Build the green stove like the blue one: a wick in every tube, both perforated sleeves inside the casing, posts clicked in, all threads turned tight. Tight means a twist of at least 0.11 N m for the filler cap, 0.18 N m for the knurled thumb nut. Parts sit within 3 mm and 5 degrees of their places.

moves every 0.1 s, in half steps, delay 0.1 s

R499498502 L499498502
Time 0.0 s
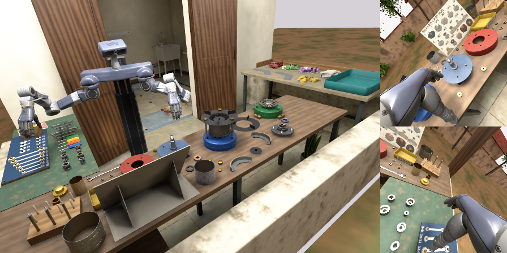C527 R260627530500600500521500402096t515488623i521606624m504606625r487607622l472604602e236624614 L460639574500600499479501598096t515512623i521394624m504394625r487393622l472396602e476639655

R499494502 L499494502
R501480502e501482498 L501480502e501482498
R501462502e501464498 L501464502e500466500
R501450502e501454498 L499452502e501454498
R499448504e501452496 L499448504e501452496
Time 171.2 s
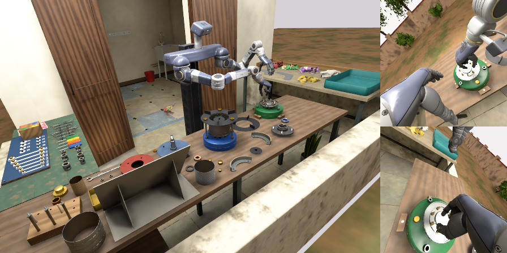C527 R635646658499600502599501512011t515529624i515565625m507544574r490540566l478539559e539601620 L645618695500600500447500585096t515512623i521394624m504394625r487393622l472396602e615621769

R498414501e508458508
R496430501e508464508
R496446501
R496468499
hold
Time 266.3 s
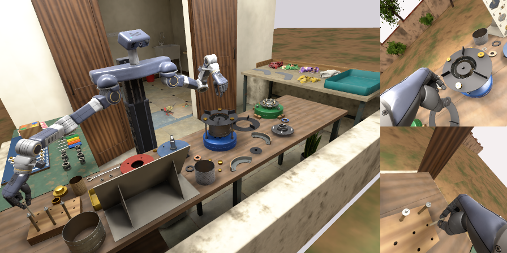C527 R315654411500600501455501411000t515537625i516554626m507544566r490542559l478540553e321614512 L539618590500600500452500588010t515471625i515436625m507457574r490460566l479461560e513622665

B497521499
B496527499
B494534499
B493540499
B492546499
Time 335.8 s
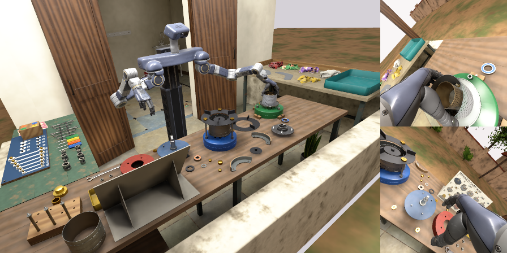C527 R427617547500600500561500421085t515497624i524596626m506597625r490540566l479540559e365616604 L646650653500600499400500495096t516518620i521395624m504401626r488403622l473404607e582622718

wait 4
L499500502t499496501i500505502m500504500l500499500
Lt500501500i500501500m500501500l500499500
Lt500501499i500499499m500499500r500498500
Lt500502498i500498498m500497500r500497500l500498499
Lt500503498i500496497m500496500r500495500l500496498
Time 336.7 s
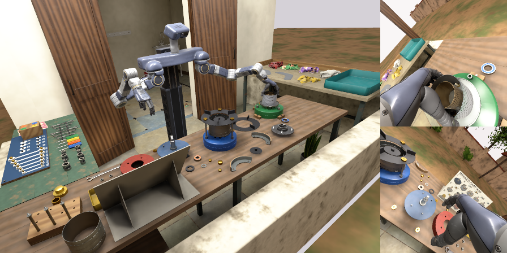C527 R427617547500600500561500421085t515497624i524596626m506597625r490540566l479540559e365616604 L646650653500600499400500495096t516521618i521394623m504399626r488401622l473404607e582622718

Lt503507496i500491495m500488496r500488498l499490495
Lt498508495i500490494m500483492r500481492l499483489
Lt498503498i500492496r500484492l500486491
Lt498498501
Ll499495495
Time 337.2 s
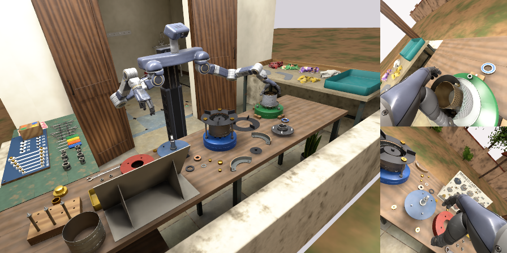C527 R427617547500600500561500421085t515497624i524596626m506597625r490540566l479540559e365616604 L646650653500600499400500495096t515527614i522382617m504381618r488381614l473387596e582622718

Ll499496497
hold
hold
L498484501
L498470501
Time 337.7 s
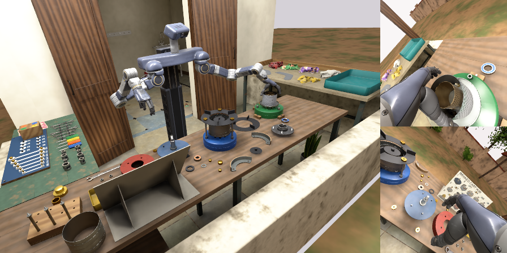C527 R427617547500600500561500421085t515497624i524596626m506597625r490540566l479540559e365616604 L646649653500600499400500495096t515525616i522381617m504380618r488380613l472384593e582622718

L498462499e511474499
L496458501500502500500
L482446504500514500500
L463432507500530500500
L446428510500544500500
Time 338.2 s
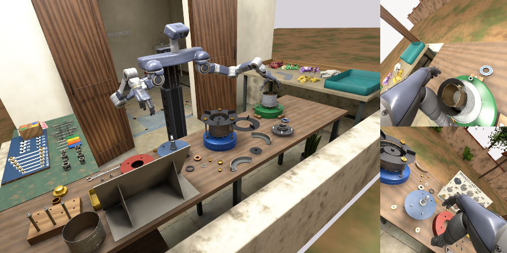C527 R427617547500600500561500421085t515497624i524596626m506597625r490540566l479540559e365616604 L642636653500600499400500506096t515525616i522381617m504380618r488380613l472384593e583616720

L435434512500554500500e484486545
L425450511500556500500e479492546
L418464511500556500500e474506543
L412478512499558502500e471516538
L408486513499558502500e468522535
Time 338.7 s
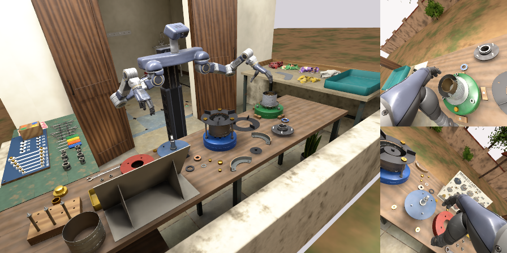C527 R427617547500600500561500421085t515497624i524596626m506597625r490540566l479540559e365616604 L621623656501600500416501554096t515525616i522381617m504380618r488380613l472384593e577615732

L408484513499556502500e471518532
L411476514499554502500
L422474512499548502500
L440476509499540502500
L465484505499524502500
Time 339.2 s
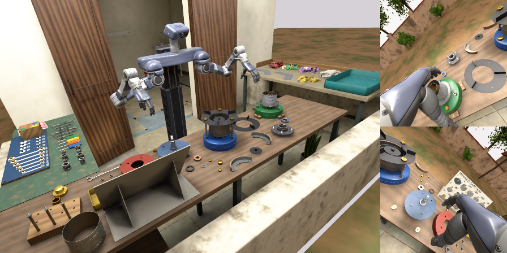C527 R427617547500600500561500421085t515497624i524596626m506597625r490540566l479540559e365616604 L600618659501600500449501586096t515525616i522381617m504380618r488380613l472384593e572618737

L487494503
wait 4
L499500502
hold
hold
hold
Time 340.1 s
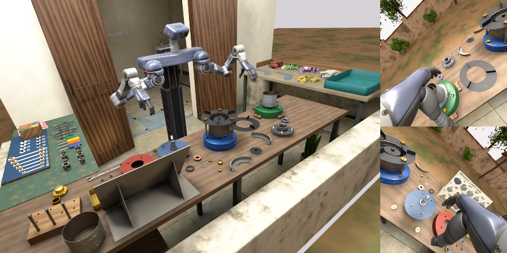C527 R427617547500600500561500421085t515497624i524596626m506597625r490540566l479540559e365616604 L598617659500600500452500588096t515525616i522381617m504380618r488380613l472384593e572618737

B501498500
B503492500
B506483500
B509474500
B513466500
B516459500
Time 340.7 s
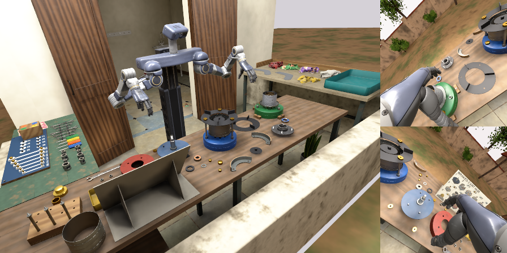C527 R422617540500600500561500421085t515497624i524596626m506597625r490540566l479540559e358617595 L593617652499600499452500588096t515525616i522381617m504380618r488380613l472384593e565618728

B518452500
L500500500 B519447499
B521442499
B523439500
B524437500
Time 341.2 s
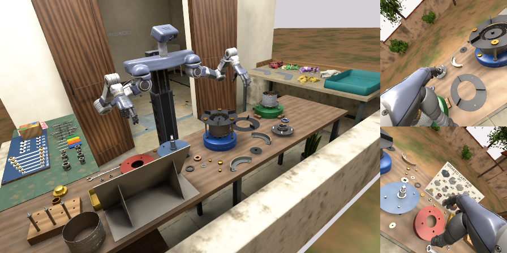C527 R403617516500600500561500421085t515497624i524596626m506597625r490540566l479540559e339616570 L575617628500600499453500588096t515525616i522381617m504380618r488380613l472384593e547618702

B524436500
B524436499
B523437500
B522440500
B521443500
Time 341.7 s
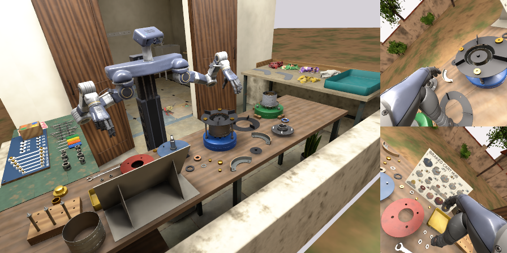C527 R381618485500600500561500421085t515497624i524596626m506597625r490540566l479540559e317616541 L553617597500600500453500588096t515525616i522381617m504380618r488380613l472384593e525618673

B519448499
B517455500
L501500504500500500500 B515462500
B512469500
B508477500
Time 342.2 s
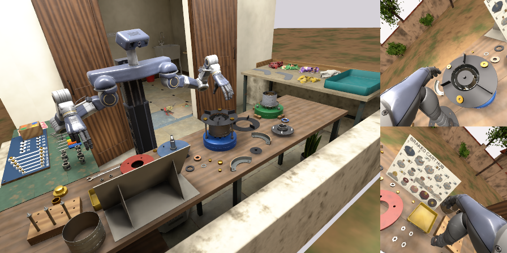C527 R365618464500600500561500421085t515497624i524596626m506597625r490540566l479540559e302616521 L537617575500600500453500588096t515525616i522381617m504380618r488380613l472384593e510618653

L502500507 B505486500
hold
hold
hold
hold
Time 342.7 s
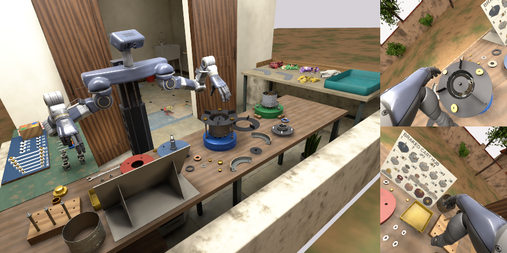C527 R362617460500600500561500421085t515497624i524596626m506597625r490540566l479540559e300616518 L534617572500600500453500588096t515525616i522381617m504380618r488380613l472384593e507618650

hold
hold
hold
hold
hold
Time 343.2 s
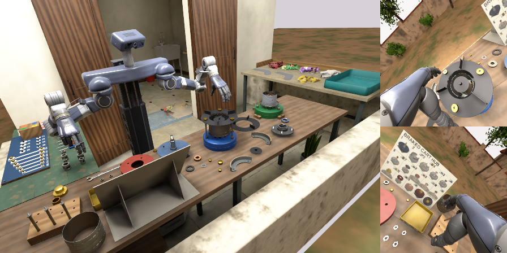C527 R362618460500600500561500421085t515497624i524596626m506597625r490540566l479540559e300616518 L534617571500600500453500588096t515525616i522381617m504380618r488380613l472384593e508618650

Rt500499500i500501500
Rt500497500i499503500m500502500r500499505l500499501
Rt500495499i498506499m499505500r499501526l501496513
Rt500493499i498507499m498508500r497527550l499509538
Rt500494499i498506499m498507500r497554547l495542546
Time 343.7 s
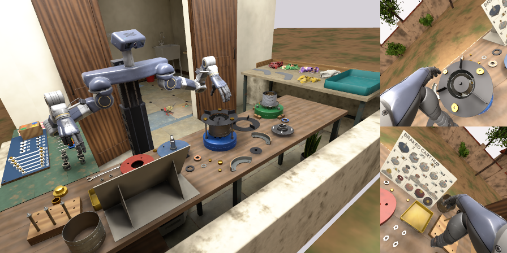C527 R362617460500600500561500421093t515493624i522601625m506600625r490539585l480536569e300616518 L534617572500600500453500588096t515525616i522381617m504380618r488380613l472384593e508618650

Rr498562525l491562528
Rr500535505l494552503
Rm500501500r501516498l499522495
Rr500507499l500510495
R502506486501506498500t500512501i500492501m500492500r500494499l501491504
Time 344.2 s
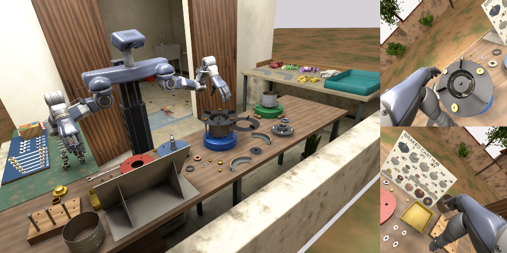C527 R362617460500600500561500421096t515488623i521605624m504606625r488603622l472600605e300616518 L534617572500600500453500588096t515525616i522381617m504380618r488380613l472384593e508618650

R505518460500514494500t500516501i500488501m500488500r500489500l500491504
R507532434501522490500t500514501m500488500r500489499l501490504
R510538416501530488500t500512500i501494498m500488500r500489500l500488502
R513538404502534486500t500513500i501492499m500488500r500488500l500489500e526512465
R513534398500536485500t500512500i500489500m500488500r500488500l500491499e527506462
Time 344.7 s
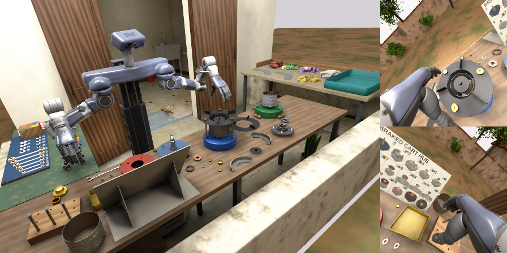C527 R364625444508600501545497411067t515508625i521590625m504589625r488589622l473584610e305620511 L534617571500600500453500588096t515525616i522381617m504380618r488380613l472384593e508618650

R513524396500536485500t500510500i500487500m500488500r500488500l500491499e531502454
R514516394500536485500t500509500i500488500m500488500r500488500l500495500e537496448
R514510394500536485500t500509500i500488500m500488500r500488500l500495500e539490446
R514510394498536485500t500500499i500499500m500499500r500495500l500498500e543488447
R513518396498538485500t501506498i500496499m500498499r500497500l500496500e546492450
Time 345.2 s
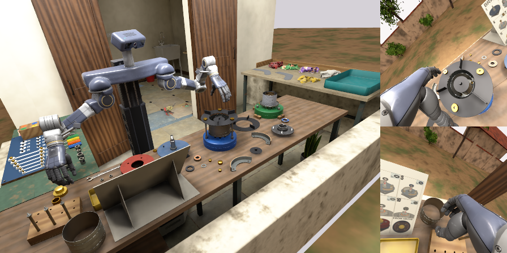C527 R369630415521598498513495401032t515524625i521571626m504570626r488569622l473573609e315619497 L534617572500600500453500588096t515525616i522381617m504380618r488380613l472384593e507618650

R514532400500540485500t500500499i500499500m500499500e552498454
R513548406500538485500t500505500i500495500m500496500e554506461
R512562414500538485500t500509499i500494499m500496499r500499500e552510468
R510574424500538485500t501512498i500493499m500496499
R509578428500536485500t500497501i500501500m500499500
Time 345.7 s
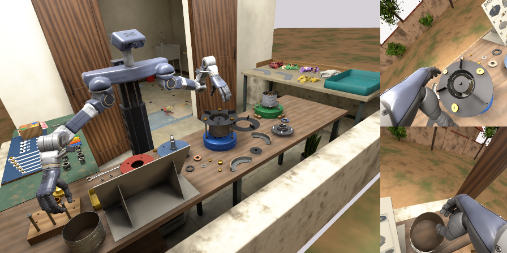C527 R373643389532594489477497403020t515531623i521566625m504567625r488568622l473569609e329620487 L534617572500600500453500588096t515525616i522381617m504380618r488380613l472384593e507618650

R508570438499532487500t500499500i500499500m500499500
R507556452499526489500t499493502i500502501m500501501
R504536468498518493500
R500516485
R499502498498504499500t500499500
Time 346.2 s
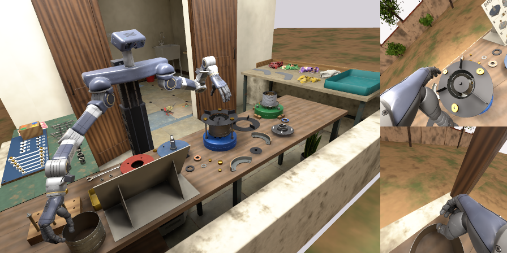C527 R375658375538591482456500410025t515527624i521567625m504567625r488567622l473569609e340621482 L534617571500600500453500588096t515525616i522381617m504380618r488380613l472384593e507618650

hold
hold
hold
R481506507
R465516514
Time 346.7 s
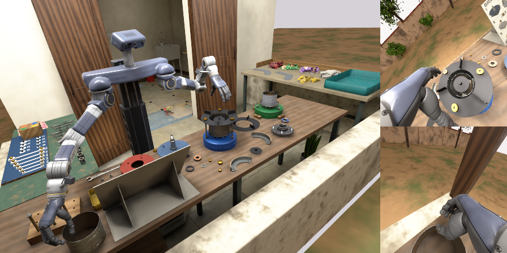C527 R375658375537591481455500411025t515527624i521567625m504567626r488567622l473569609e339622483 L534617572500600500453500588096t515525616i522381617m504380618r488380613l472384593e507618650

R468526512
R481532509
R493534504
R498532501e502504501
R499520502
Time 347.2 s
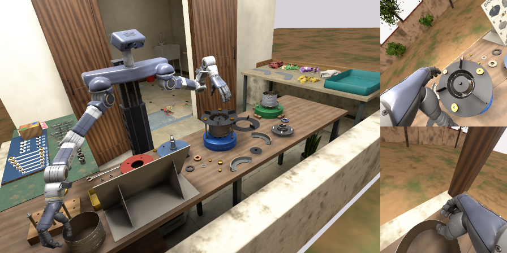C527 R370667377537591481455500411025t515527624i521567625m504567626r488567622l473569609e337626486 L534617572500600500453500588096t515525616i522381617m504380618r488380613l472384593e507618650

hold
hold
hold
hold
Rt500504500i500495500m500495500r500496500l500496500
Rt500505500r500495500l500495500
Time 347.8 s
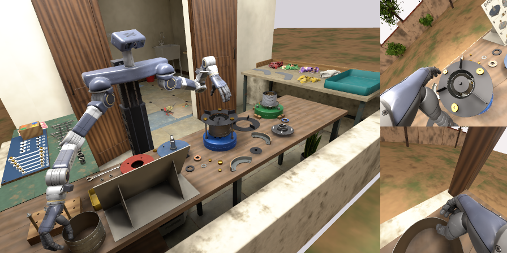C527 R369668377537591481455500411025t515527624i521567626m504567626r488567622l473569609e337626486 L534617572500600500453500588096t515525616i522381617m504380618r488380613l472384593e507618650

Ri500494500m500494500r500495500l500495500
Rt500504500i500494500m500494500r500495500l500495500
Rt500504500i500494500m500494500r500495500l500495500
Rt500504500i500494500m500494500r500495500l500495500
Rt500504500i500494500m500494500r500495500l500495500
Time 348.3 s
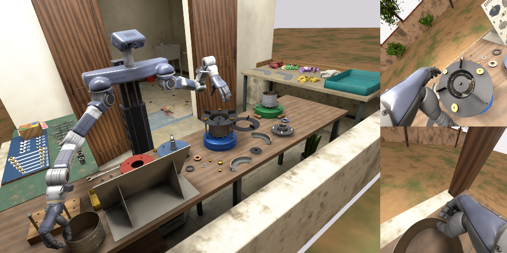C527 R369668377537591481455500411008t515534624i521557626m504557626r488559622l472560609e337626486 L534617572500600500453500588096t515525616i522381617m504380618r488380613l472384593e507618650

Rt500504500i500494500m500494500r500495500l500495500
Rt500505500r500495500l500495500
Rt500506498i499496498m500498498r500492500l500492500
Rt503528487i498484492m500493495
Rt507545470i497474485m501487492
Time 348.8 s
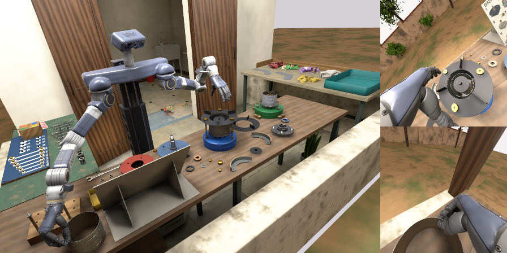C527 R369668377537591481455500411000t515538624i521551626m504551625r487549622l472551609e337626486 L534617572500600500453500588096t515525616i522381617m504380618r488380613l472384593e507618650

Rt510551459i496468480m502484490
Rr502491495
Ri496466478m502482489
hold
R499496504i496465478m502483490
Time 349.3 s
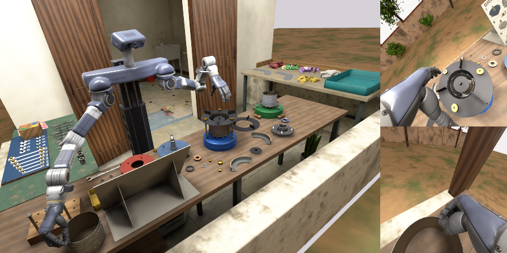C527 R369668377537591481455499411000t516541623i521552626m504550625r488546621l472549609e337626486 L534617572500600500453500588096t515525616i522381617m504380618r488380613l472384593e507618650

hold
R499496502
hold
hold
R499484502
R499470502
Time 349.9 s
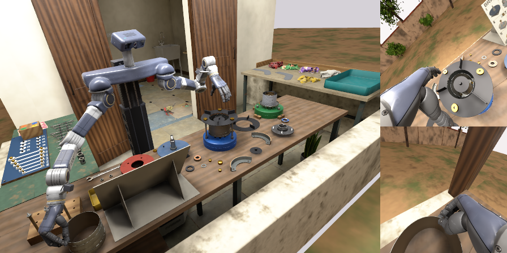C527 R369668377537591481455499411000t516541623i521551626m504550625r488545621l472549609e337626486 L534617571500600500453500588096t515525616i522381617m504380618r488380613l472384593e507618650

R498460501i496465477r501495497
R499456504
R501436504
R501416504
R500400506
